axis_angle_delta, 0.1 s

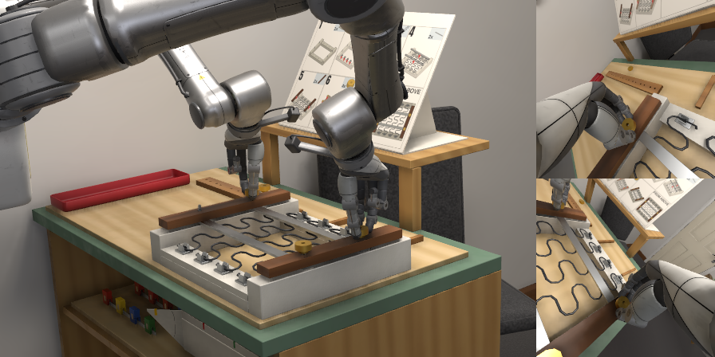R 648 -187 111, -1 0 -100, 89 47 0, 19, tips 16 33 134, 26 68 136, 7 69 135, -11 45 63. L 650 136 110, 0 0 -100, -42 -91 0, 20, tips 15 -31 135, 26 -67 136, 7 -68 135, -11 -44 65. Base. Camera -288 -1266 592, 55 79 -26, 81 -58 -5

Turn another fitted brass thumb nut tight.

right position: -0.1 0.0 -0.1; rotation: -0.04 0.04 -1.00 4.2; gripper: 0.5; thumb: 0.1 1.4 -0.4; index: -0.2 -0.8 -0.2; middle: 0.0 -0.5 -0.2; ring: 0.0 0.1 -0.2
left position: 0.0 0.1 0.0; rotation: 0.01 0.01 -1.00 4.5; gripper: 0.5; thumb: 0.1 -1.4 -0.4; index: -0.1 0.7 -0.2; middle: 0.0 0.6 -0.2; ring: 0.0 -0.1 -0.2
base: 0.0 0.0 0.0
